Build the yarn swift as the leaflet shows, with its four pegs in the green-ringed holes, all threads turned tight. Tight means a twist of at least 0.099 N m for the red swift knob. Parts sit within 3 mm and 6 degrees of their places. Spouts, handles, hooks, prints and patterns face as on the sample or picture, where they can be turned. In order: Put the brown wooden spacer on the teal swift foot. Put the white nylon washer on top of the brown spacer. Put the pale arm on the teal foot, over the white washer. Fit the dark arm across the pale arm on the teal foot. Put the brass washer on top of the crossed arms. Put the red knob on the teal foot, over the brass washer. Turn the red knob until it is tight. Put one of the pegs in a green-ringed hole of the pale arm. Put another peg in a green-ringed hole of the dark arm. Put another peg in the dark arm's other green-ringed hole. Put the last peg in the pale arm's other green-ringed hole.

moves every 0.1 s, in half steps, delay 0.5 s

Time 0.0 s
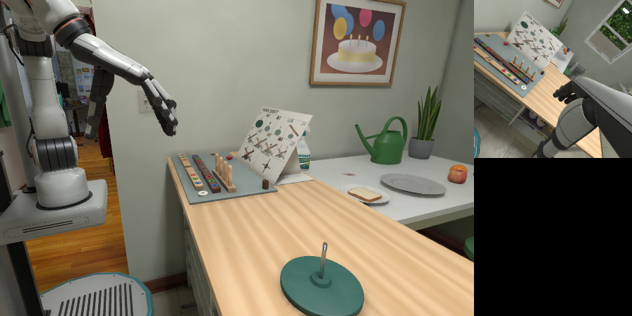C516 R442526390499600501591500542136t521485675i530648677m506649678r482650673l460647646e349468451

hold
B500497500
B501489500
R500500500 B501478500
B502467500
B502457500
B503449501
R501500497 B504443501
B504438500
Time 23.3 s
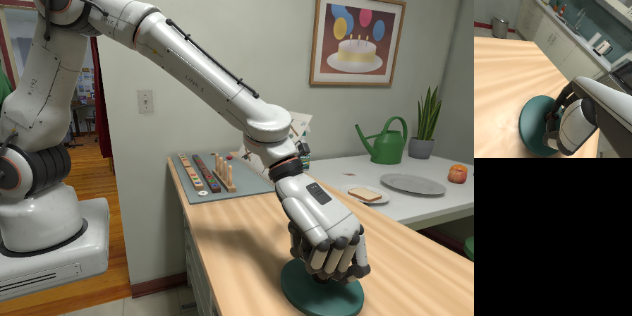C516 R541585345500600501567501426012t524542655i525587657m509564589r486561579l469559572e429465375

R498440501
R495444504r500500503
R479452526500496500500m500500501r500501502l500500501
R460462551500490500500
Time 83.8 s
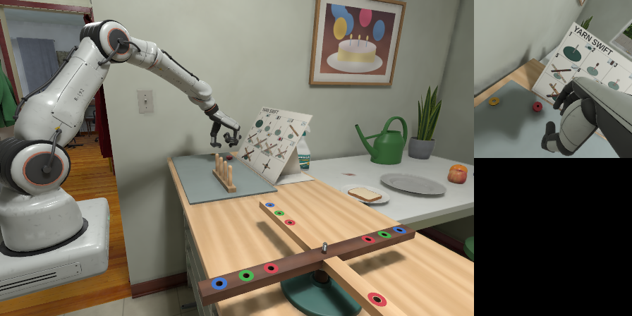C516 R485574541493599508590503543020t524537655i524596657m508561605r486557594l469555584e415476431

R466514567504482501500
R479506543504488501500
R492502520
R499498504504498499500
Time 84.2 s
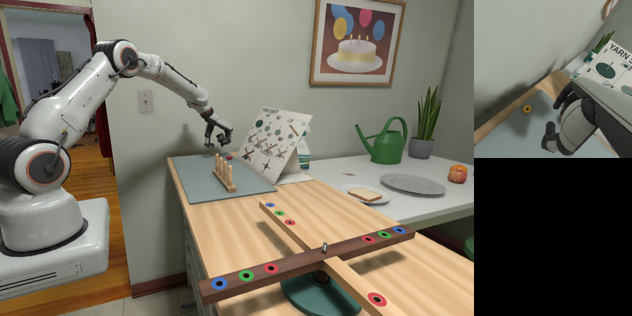C516 R474579563491599509581502559020t524537655i524596657m508561605r486557594l469555584e415486442

hold
hold
hold
hold
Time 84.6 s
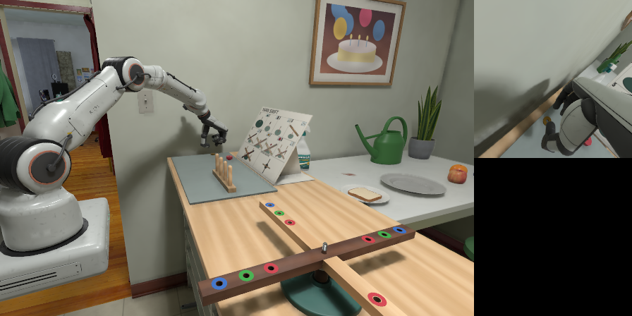C516 R468581574490599509574501567020t524537655i524596657m508561605r486557594l469555584e416493448

hold
R501496496
R502496495
hold
hold
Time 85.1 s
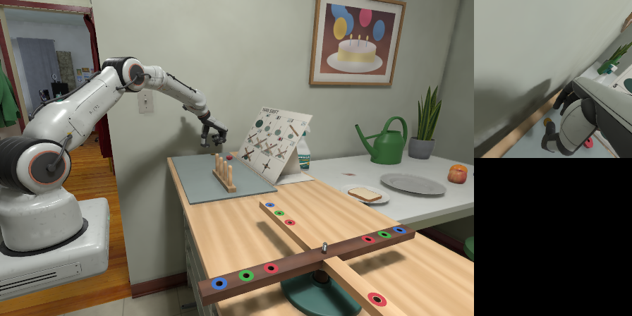C516 R468581574491599510574500567020t524537655i524596657m508561605r486557594l469555584e416493448

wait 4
R499520496
R497540497
R497542497
R499526498
R499518496
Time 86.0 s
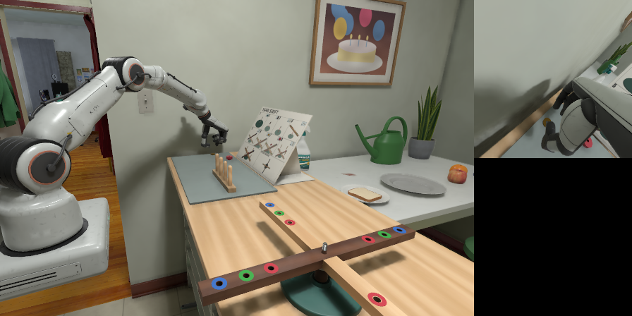C516 R469581573491599510574500567020t524537655i524596657m508561605r486557594l469555584e416493447

R499516496
R499508498
R499502498
hold
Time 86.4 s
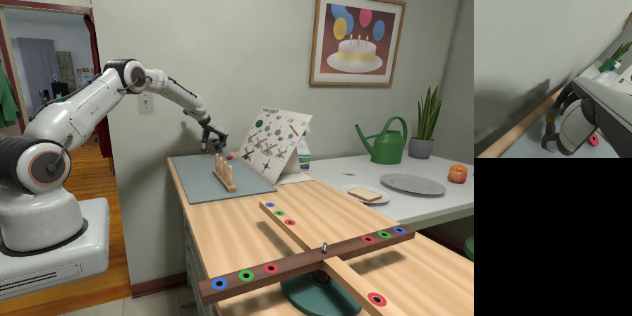C516 R468588573491599510574500567020t524537655i524596657m508561605r486557594l469555584e416495449

hold
R499498498
R499500498
hold
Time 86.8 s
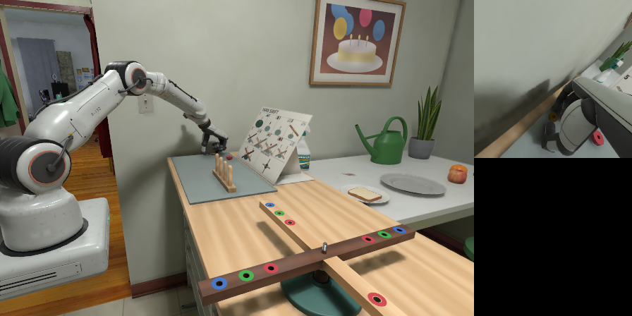C516 R468592573491599510574500567020t524537655i524596657m508561605r486557594l469555584e416496449

hold
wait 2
Rt500502500i500497500
Rt500504500i500495500
Ri501495500
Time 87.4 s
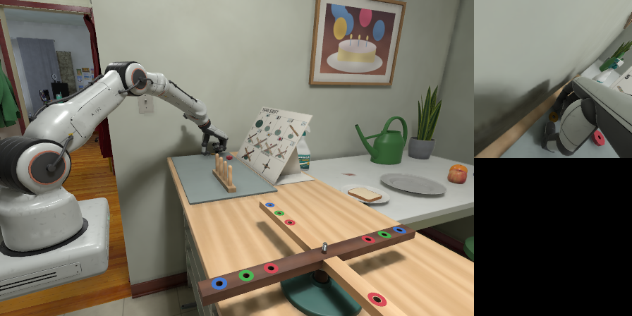C516 R469592573491599510574500567020t524537655i524596657m508561605r486557594l469555584e416496449

Rt500503500i501494500
Rt500502500i501494500
Rt500502500i500495500
Rt500503500i500494500
Rt500503500i500494500
Rt500503500i501494500
Rt500504500i501494500
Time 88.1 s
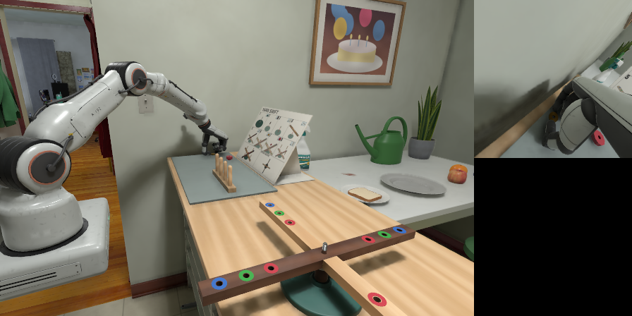C516 R469592573491599510574500567013t524541655i525591657m508561605r486557594l469555584e416496449

Rt500500499i500498499
Rt500502498i500497497m500501498r500500498l501500498
Rt501503498i501496497m500500495r500500496l501501496
Rt501505499i501495498r500500496
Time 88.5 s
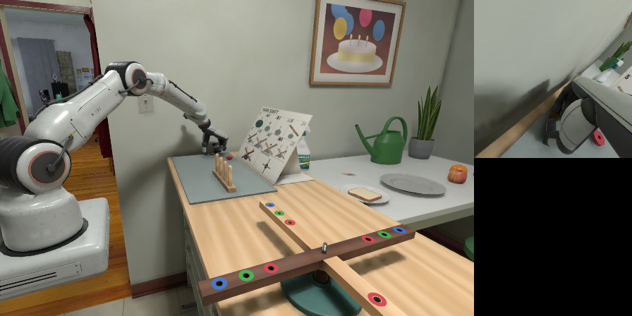C516 R469592573491599510574500567008t524544655i525585657m509561605r486557594l469555584e416496449

Rm500500495r500500496l501501496
Rm500500496r500500496l501501497
Rm500500496r500500496l501501497
Rm500500496r500501496l500501497
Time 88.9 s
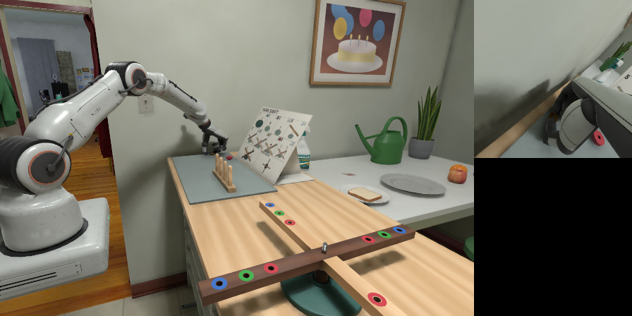C516 R468592573491599510574500567007t524544654i525584657m509562604r486557593l470555583e416496449

R499490496m500500496r500501496l500501497
R501478496m501500496r500501496l500501497
R506466487t500505498i501495498m501501496r499501496l500501497
R512460473500502500500m500501497
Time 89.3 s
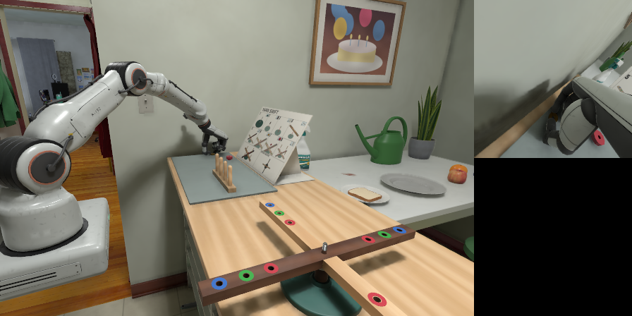C516 R468592573491599510574500567007t525545655i526584657m509562598r486557588l470557578e416496449

R527462442500504500500t500503499i500497499m500502499r499502499
R539468415500506500500m500500503r500501502l501499502
R548472399501506502500m500500504r500501503l501499503
R547476397501506502500m500499504r500500503l501499503
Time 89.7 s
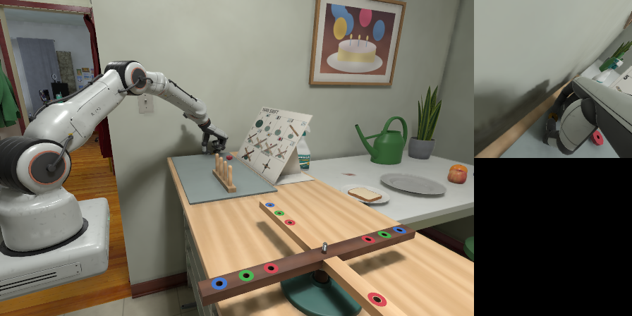C516 R469589573491599510574500567007t525545655i526584657m509562593r486558583l470558575e416494448

R546478400498506501500
R546478398t501504498i501496498
R548478399498504501500m500501499r500500499l500500499
R549478397498506501500t501505498i501495498m500501498r500501498
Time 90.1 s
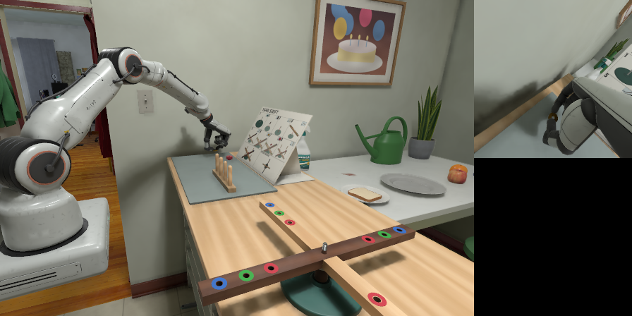C516 R475582559491599511576500564008t524544655i525584657m509563592r486559582l469558574e417482437

R549478397498506501500m500501497r500501497l500501498
R547478397498506501500m500501496r500501497l500501498
R546480398498506501500r499501497l500501498
R546480398497506499500l500501498
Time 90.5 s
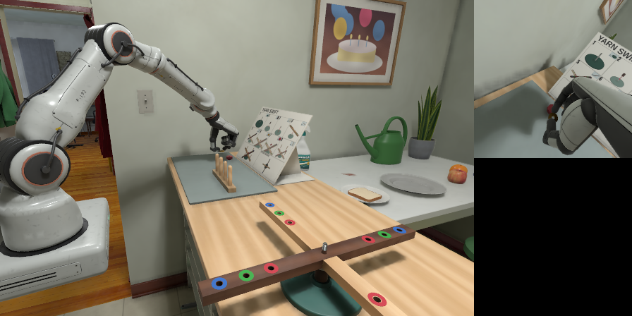C516 R485578537491599512579500562007t525544655i525584657m509562595r486559585l470558576e417472424

R543480397497506499500
R540482395498504501500
R540484393498504501500
R540484395498504501500
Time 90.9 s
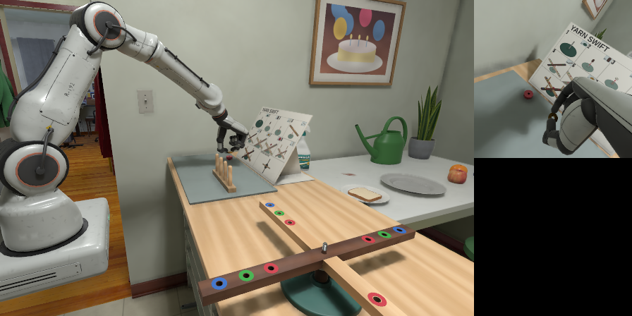C516 R496574515491599513582500558008t525544655i526583657m509564591r486560582l469559574e416465411

R537486392498506501500
R537486390498506501500
R535488391498504501500
R535488391498504501500
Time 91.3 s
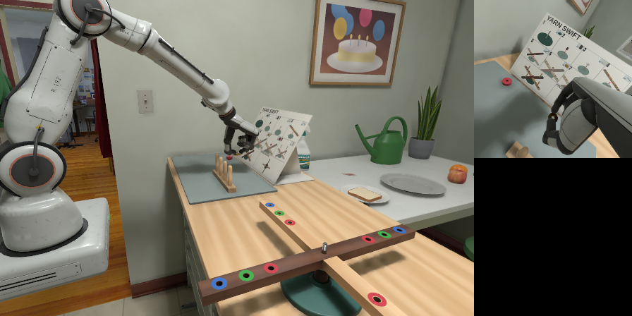C516 R505570493492599513584499554008t525544655i526583657m509564590r485561580l468560573e414461401

R532490390498506501500
R530490390498506501500
R531492392497506499500
R530494390497506499500
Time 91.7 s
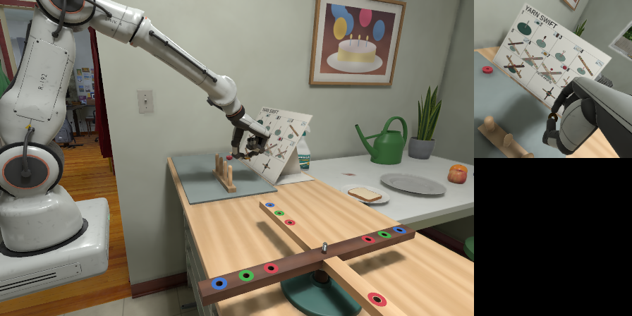C516 R513567470493599513586500551008t525544655i526583657m509564590r485561580l468560573e411459393

R527494387498506501500
R526492390498506501500
R527494392498508501500
R526496390498508501500
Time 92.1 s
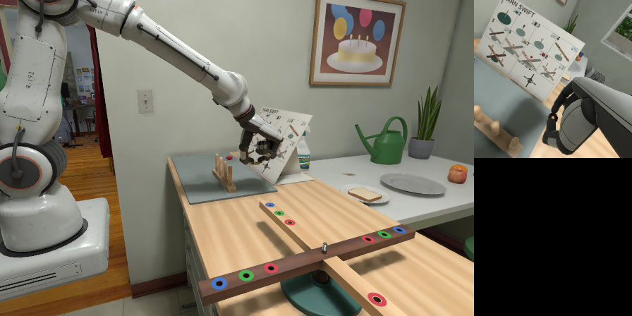C516 R520565446493599514588500547008t525544655i526583657m509564590r485561580l468560573e409457387

R525496388498506501500
R526496390498506501500
R524496390497506499500
R521498389497506499500
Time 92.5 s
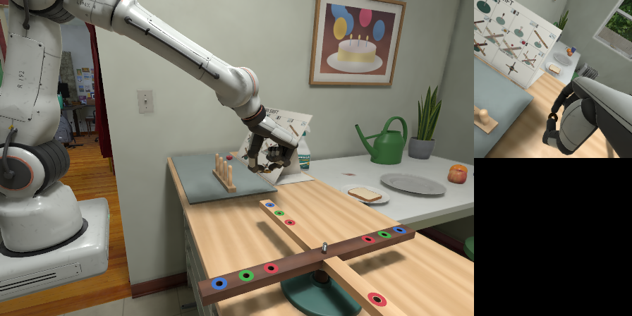C516 R526564422494599514590500543008t525544655i526583657m509564590r485561580l468560573e410457382

R521496389498506501500
R520498392498506501500
R520500390498506501500
R518500392498506501500
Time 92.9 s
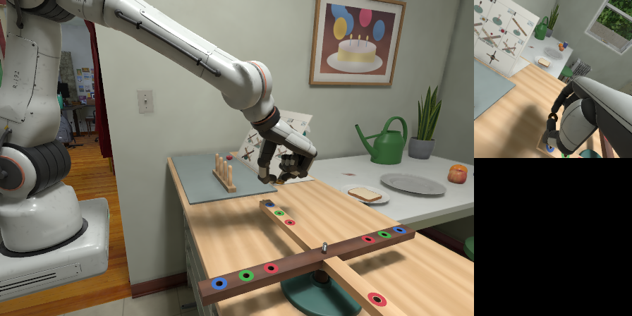C516 R532563398494599514592500539008t525544655i526583657m509564590r485561580l468560573e413458377

R520498392497506499500
R518498397497506499500
R512498422500506500500
R509498451
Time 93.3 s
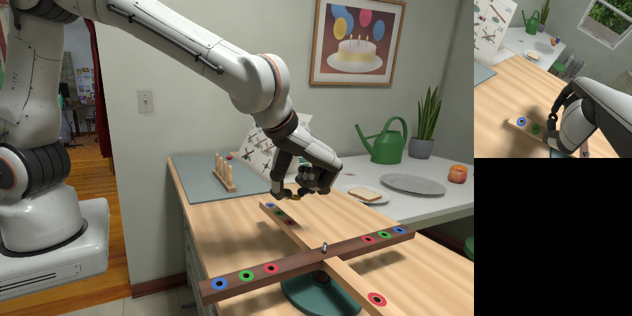C516 R536563374495599514594500534008t525544655i526583657m509564590r485561580l468560573e419461371

R504498475
Rt500505498
Ri501496498
Rt499503499i500497499m500499502r500500502l501499502
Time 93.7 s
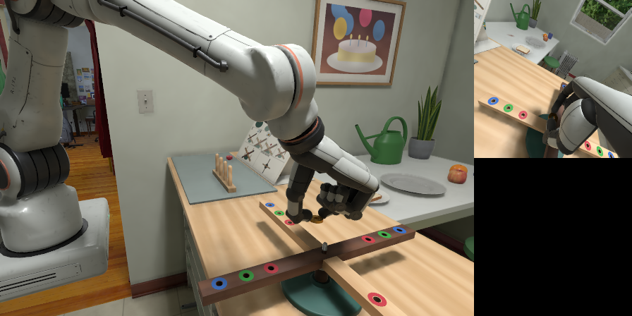C516 R541563351495599514595500530008t525544655i526583657m509564590r485561580l468560573e424464363

Rm500499504r500499503l502498503
Rm500499504r500499504l502498504
Rm500499504r500499503l501499503
hold
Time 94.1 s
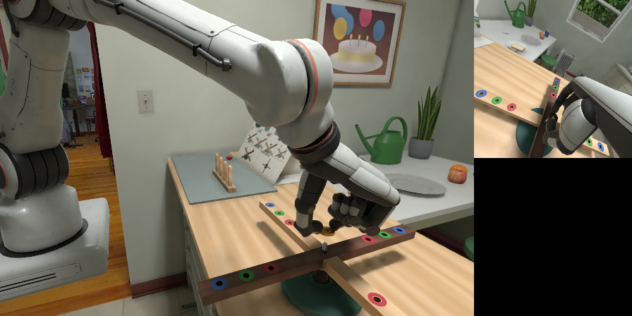C516 R542563346496599515596500530008t525545655i526583657m509564590r485561580l468560573e426465362

R497498503
R496498506
hold
R498498501
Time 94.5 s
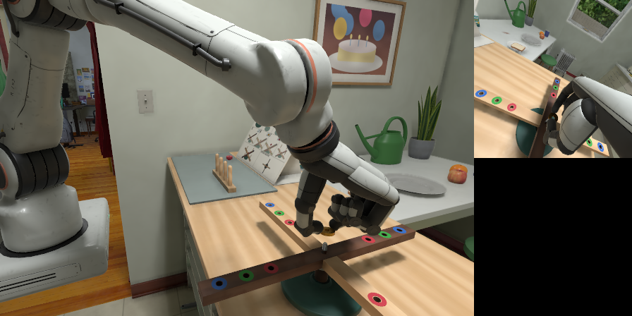C516 R542563346496599514596500529007t524545655i525584658m509563594r485559584l470557576e426465362

hold
hold
hold
hold
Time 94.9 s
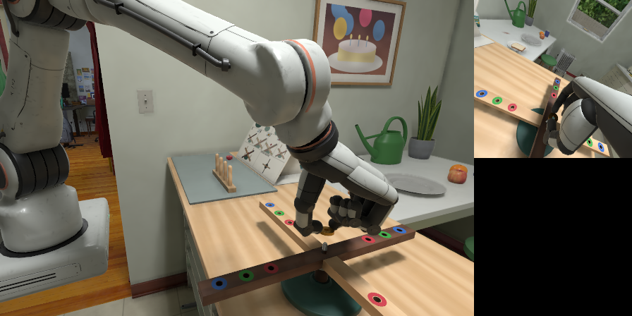C516 R541563347496599514596500530007t524545655i525584658m509562596r485559585l469557577e425465362

hold
R499512503
R499524504
R499526504
R500518500
R498514501
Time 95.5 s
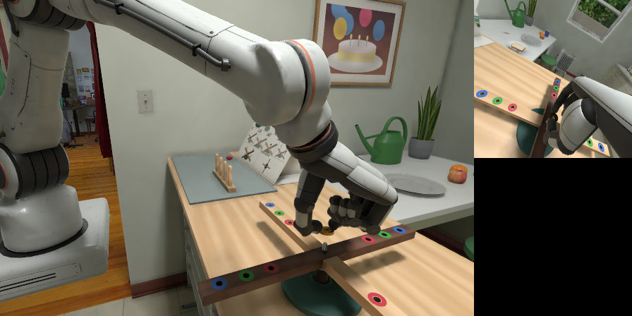C516 R541563346496599514596500529007t524545655i525584658m509562596r485559585l469557577e425465362

R498512501t501503498m500500501r500499501l501500501
R498506501
hold
hold
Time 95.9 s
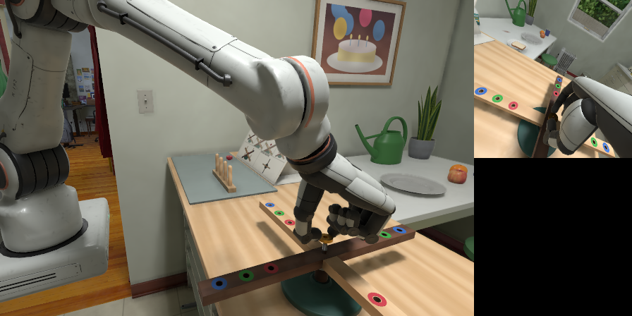C516 R542568347495599514596500530007t524545655i525584658m509562596r485559585l469557577e427466362

hold
hold
R498508501
R498516501
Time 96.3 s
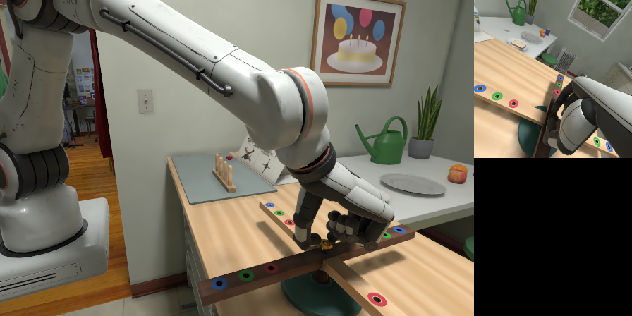C516 R542570347496599514596500529007t524545654i525584658m509562596r486558586l469557578e428466361

R501514502
R501506504
R497502503
R492500503t501504499
R495502498
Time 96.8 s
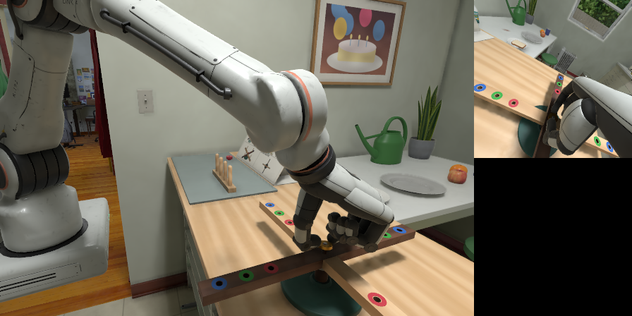C516 R542572347496599514596500529007t524545654i525584658m509562597r486558586l469557578e428467361

R498502494i501497498
R499502498
R499502503
hold
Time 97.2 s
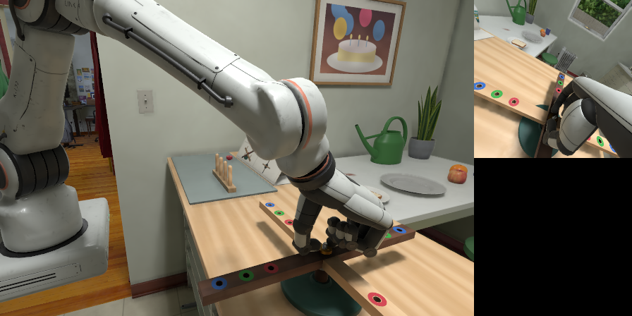C516 R542573347496599514596500529007t524544654i525583658m509562597r486558586l469557578e428467361

hold
hold
Rt500504499i500496498m500501498r500501498l501500499
R498498501t500503499i500497499l500500499
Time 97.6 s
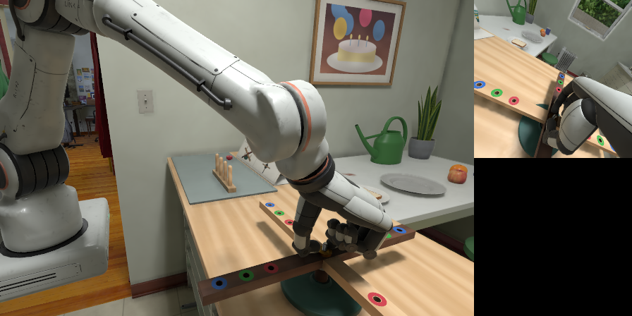C516 R542574347496599514596500529007t525544655i526584657m509562597r486558586l469557578e429467361

Rt500501500i500499500m500500499r500500499
Rt500499500i500501500m500499502r500499501l500500501
Ri500502500m500499502
Rt500497500i500503500
R498498501498502501500t499495500i499508500m500500503r500500503l501500502
Rt499490500i499512500m500500506r500498504
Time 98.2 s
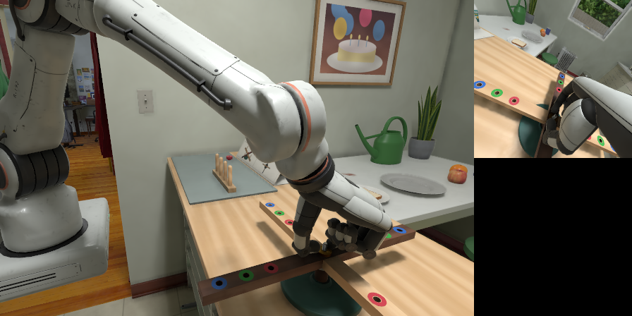C516 R542574347496599514596500529008t525544655i525583657m509563595r486559585l469557577e429467361

Rt498489501i498513499m499500506r500499506l500500502
R496494501t499493500m499500505r500500503l500500502
R496476501t500498499r500500503l500500502
R498458505500498500500t500501499m500500502r500500502l500500502
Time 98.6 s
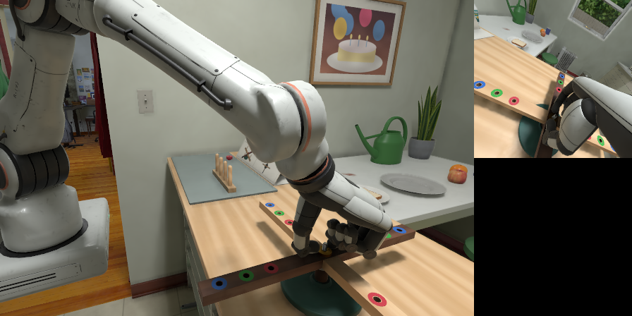C516 R542574347495599514596500529012t525542655i525587657m509562597r486558586l469557578e429467361

R496450525499496498500r500500502l501500502
R492456551499496498500
R489472580499494498500l501499501
R488488601498492501500l500499501
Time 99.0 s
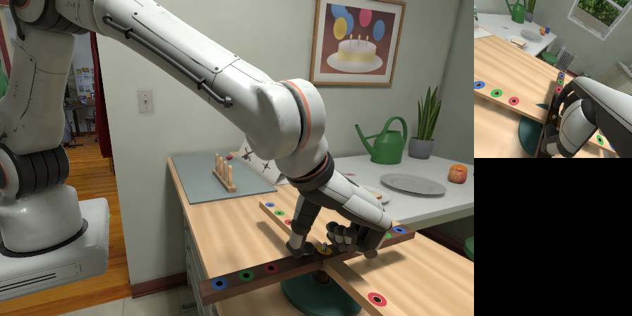C516 R542572347495599514596501529028t523532655i523600656m509562604r486557592l469557581e428466362

R488496608498492501500
R487498610499492498500l500499501
R484498609499492498500
R485498606499492498500
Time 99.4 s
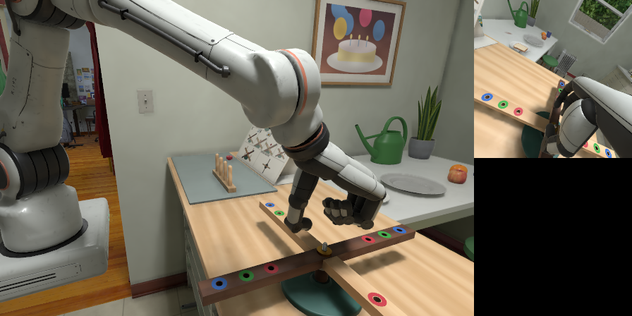C516 R541564357496599513595499532027t523533654i523600656m509562605r486557594l470557583e423463366

R488498608499492498500
R486498608499492498500l501500500
R484498607500492500500
R484498609502492499500
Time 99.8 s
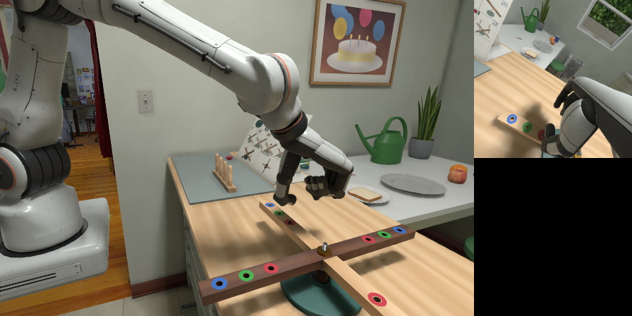C516 R538563381496599511593500537027t523533654i523600656m509562605r486557594l469555584e418460374

R484500607501492497500
R481500606499492498500
R479500604499492498500
R479500606501492497500
